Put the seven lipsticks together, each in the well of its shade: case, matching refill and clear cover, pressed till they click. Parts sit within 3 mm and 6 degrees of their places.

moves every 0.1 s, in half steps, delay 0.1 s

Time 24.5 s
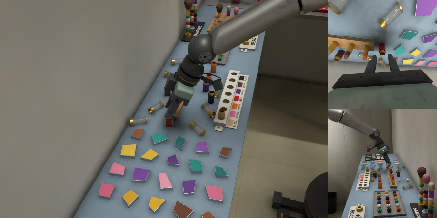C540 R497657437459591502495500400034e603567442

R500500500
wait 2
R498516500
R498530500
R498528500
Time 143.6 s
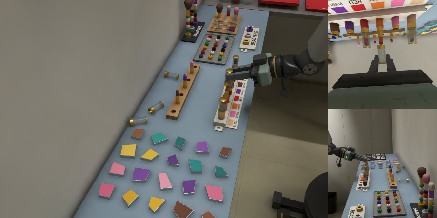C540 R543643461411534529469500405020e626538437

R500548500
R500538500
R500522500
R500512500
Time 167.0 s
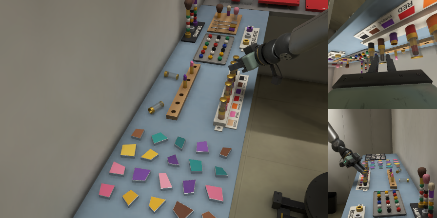C540 R553652491448564557426499433030e626551410

hold
hold
hold
R500472500
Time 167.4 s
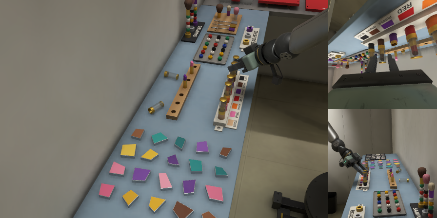C540 R553652491449565556426499433030e626551410

R498440499
R489420497497498495500
R469424493493496489500
R434464490484490479500
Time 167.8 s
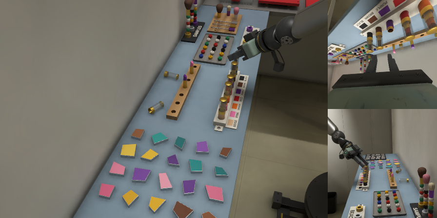C540 R550637490450568554427500432030e634542412

R403508483476484469500
R390530482473482466500e425522595
R393534477473482467495e417546587
R400538478472482470500e418560582
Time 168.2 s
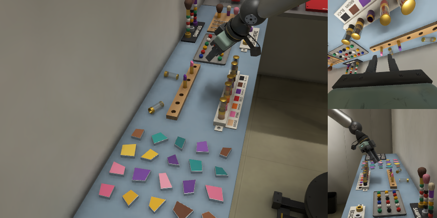C540 R528641486464587534436504423025e620546431

R409538483475482473500
R431536486479486481500
R452532489484490487500
R474526494490494494500
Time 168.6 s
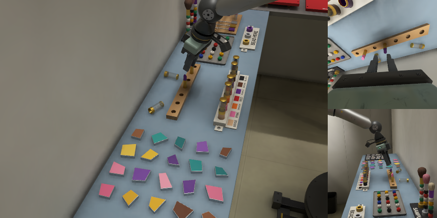C540 R512648483476596517445501417025e606561444

R491522496
R500512498
hold
R500502502
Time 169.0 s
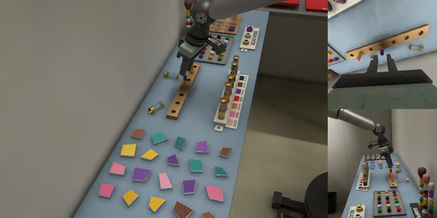C540 R511651482477596515446500416025e604563446

hold
hold
hold
R500524500
R500546502
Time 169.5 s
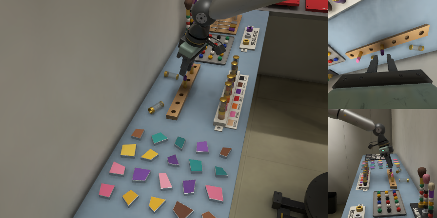C540 R511653483477596515446500416025e604563446

R499546502
R500530500
R500516498
R500508498
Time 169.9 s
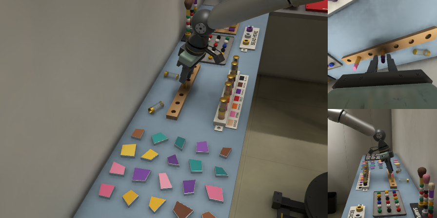C540 R511660483477596515446500416025e602567446

R500504500
R500502500500500500475
R500500500
hold
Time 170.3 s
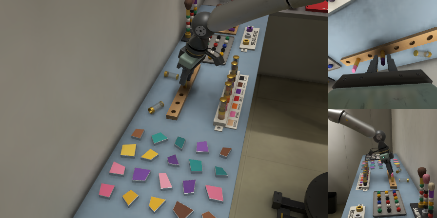C540 R511661483477596515446500416013e602567446

hold
hold
hold
R500474500
R506450499
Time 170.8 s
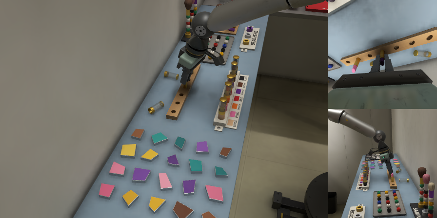C540 R511659483477596515446500416012e603566446

R536440497
R567444498
R592456498
R602476495
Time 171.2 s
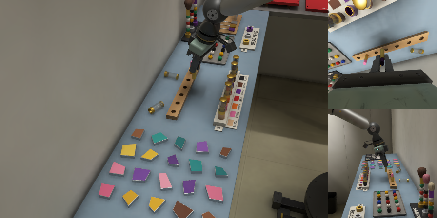C540 R524647482476596515446499416012e613550443

R606488496e565432482
R604494497e563442486
R587504495
R563510497
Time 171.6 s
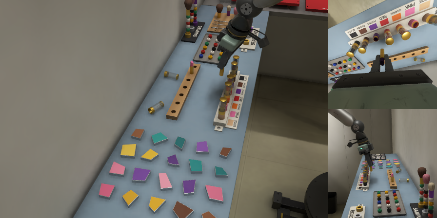C540 R546646481476596515446499416012e627537441

R533514498
R510514500
R500510500
R500504500
